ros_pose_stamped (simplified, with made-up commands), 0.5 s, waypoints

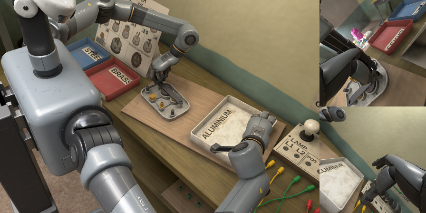R 540 -288 196, 49 19 -85, 73 45 52, 96, tips 17 -13 122, 29 106 123, 6 107 125, -18 107 121. L 510 200 73, 0 0 -100, 99 -16 0, 11, tips 17 -32 123, 25 -59 125, 6 -60 125, -14 -43 56. Camera -61 -655 969, 39 58 -72, 84 -54 2
right_pose: {position: {x: 0.5403, y: -0.2876, z: 0.1956}, orientation: {x: 0.480, y: 0.834, z: 0.212, w: 0.170}}
right_gripper: {position: 0.0960}
right_thumb: {thumb_x: 0.0169, thumb_y: -0.0128, thumb_z: 0.1219}
right_index: {index_x: 0.0291, index_y: 0.1060, index_z: 0.1235}
right_middle: {middle_x: 0.0056, middle_y: 0.1070, middle_z: 0.1246}
right_ring: {ring_x: -0.0180, ring_y: 0.1068, ring_z: 0.1211}
left_pose: {position: {x: 0.5104, y: 0.1998, z: 0.0730}, orientation: {x: -0.762, y: -0.648, z: 0.000, w: 0.003}}
left_gripper: {position: 0.0110}
left_thumb: {thumb_x: 0.0170, thumb_y: -0.0318, thumb_z: 0.1234}
left_index: {index_x: 0.0245, index_y: -0.0587, index_z: 0.1245}
left_middle: {middle_x: 0.0056, middle_y: -0.0599, middle_z: 0.1249}
left_ring: {ring_x: -0.0136, ring_y: -0.0432, ring_z: 0.0562}

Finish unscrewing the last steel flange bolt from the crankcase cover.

right_pose: {position: {x: 0.5400, y: -0.2883, z: 0.1957}, orientation: {x: 0.480, y: 0.834, z: 0.212, w: 0.171}}
right_thumb: {thumb_x: 0.0168, thumb_y: -0.0127, thumb_z: 0.1219}
right_index: {index_x: 0.0291, index_y: 0.1059, index_z: 0.1235}
left_pose: {position: {x: 0.5103, y: 0.1994, z: 0.0732}, orientation: {x: -0.761, y: -0.648, z: 0.001, w: 0.004}}
left_gripper: {position: 0.0254}
left_thumb: {thumb_x: 0.0169, thumb_y: -0.0254, thumb_z: 0.1235}
left_index: {index_x: 0.0256, index_y: -0.0663, index_z: 0.1245}
left_middle: {middle_x: 0.0056, middle_y: -0.0674, middle_z: 0.1248}
left_ring: {ring_x: -0.0136, ring_y: -0.0420, ring_z: 0.0615}
